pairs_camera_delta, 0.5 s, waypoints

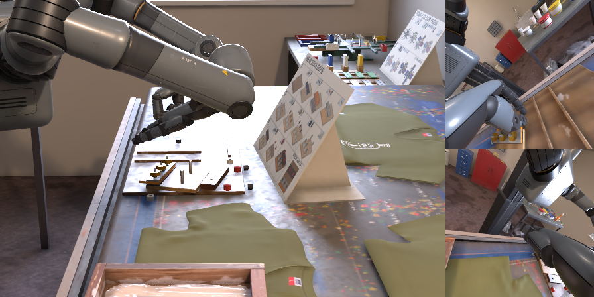R -83 24 1405, -3 94 35, -79 -24 57, 28, tips 58 103 74, 33 143 96, 6 153 101, -22 145 97. L -142 -59 1916, -2 98 18, 98 -2 18, 0, tips 17 -38 123, 24 -53 125, 6 -44 71, -13 -40 63. Base. Camera 657, 0 -95 -32

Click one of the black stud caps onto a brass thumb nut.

R: position x=+0 y=+0 z=+0 grip=+1 thumb thumb_x=+0 thumb_y=+0 thumb_z=+0 index index_x=+0 index_y=+0 index_z=+0 middle middle_x=+0 middle_y=+1 middle_z=+0 ring ring_x=+0 ring_y=+0 ring_z=+0 | L: position x=+0 y=+0 z=+0 grip=+10 thumb thumb_x=+0 thumb_y=+10 thumb_z=+0 index index_x=+1 index_y=-13 index_z=+0 middle middle_x=+0 middle_y=+0 middle_z=+3 ring ring_x=+0 ring_y=+0 ring_z=+4 | base forward=+0 left=+0 turn_left=+0.0
